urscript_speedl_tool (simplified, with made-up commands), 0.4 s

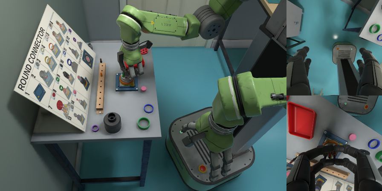R -26 685 602, -2 100 -1, 54 0 -84, 0, tips 18 -7 130, 18 6 130, -18 7 128, -18 -6 127. L 187 573 235, 0 100 0, -40 0 92, 126, tips 18 74 147, 18 -74 147, -18 -74 147, -18 74 147. Base. Camera 749, 3 81 58, 100 -4 0

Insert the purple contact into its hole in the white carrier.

right: speedl(in_tool([0.003, 0.001, 0.010, 0.00, 0.00, 0.00]), a=5)
right: rq_move(255)
right: set_thumb([0.000, 0.000, 0.000])
right: set_index([0.000, 0.000, 0.000])
right: set_middle([0.000, 0.002, 0.001])
right: set_ring([0.000, -0.002, -0.001])
left: speedl(in_tool([-0.001, -0.001, 0.000, 0.00, 0.00, 0.00]), a=5)
left: rq_move(0)
left: set_thumb([0.000, 0.000, 0.000])
left: set_index([0.000, 0.000, 0.000])
left: set_middle([0.000, 0.000, 0.000])
left: set_ring([0.000, 0.000, 0.000])
set_base([0.000, 0.000, 0.000])
